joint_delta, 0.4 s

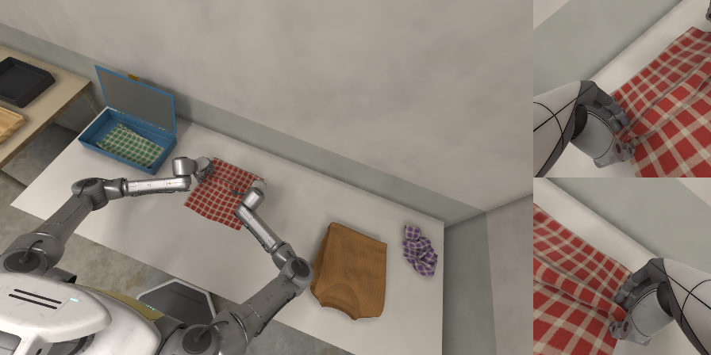R joints 51 43 -70 92 29 -60 75, 720 -166 827, -1 5 -100, 100 -1 -1, 29, tips 15 28 134, 25 73 135, 6 73 135, -11 74 131. L joints 47 31 -59 88 28 -62 56, 724 89 827, -2 -5 -100, -98 19 1, 28, tips 15 -29 134, 25 -73 135, 6 -73 135, -11 -73 131. Torso joints 757. Base. Camera 200 -265 1982, 48 5 -87, 35 -93 14

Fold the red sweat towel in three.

R494519508555467469521504t500498500i500503500m500503500r500503500 L490515508558467468524506t500502500i500498500m500497500r500497500 B500500500
